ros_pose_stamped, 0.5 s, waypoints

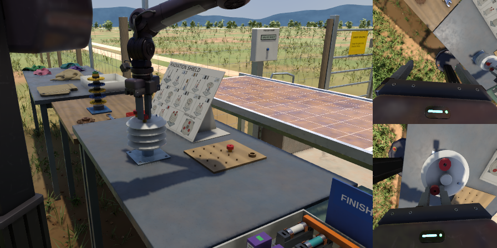R 317 -150 162, 0 0 -100, 96 -29 0, 23. L 462 317 443, 0 0 -100, 0 -100 0, 110. Base. Camera -511 -593 440, 89 32 -32, 34 -94 0
right_pose: {position: {x: 0.3174, y: -0.1501, z: 0.1622}, orientation: {x: 0.803, y: 0.596, z: 0.001, w: 0.000}}
right_gripper: {position: 0.0232}
left_pose: {position: {x: 0.4617, y: 0.3174, z: 0.4432}, orientation: {x: 1.000, y: 0.000, z: -0.001, w: 0.001}}
left_gripper: {position: 0.1100}
base: {forward: 0.0000, left: 0.0000, turn_left: 0.000}

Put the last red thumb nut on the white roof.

right_pose: {position: {x: 0.3164, y: -0.1503, z: 0.1628}, orientation: {x: 0.808, y: 0.590, z: 0.000, w: 0.000}}
right_gripper: {position: 0.0332}
left_pose: {position: {x: 0.4610, y: 0.3173, z: 0.4435}, orientation: {x: 1.000, y: 0.000, z: 0.000, w: 0.000}}
base: {forward: -0.0001, left: 0.0000, turn_left: 0.000}
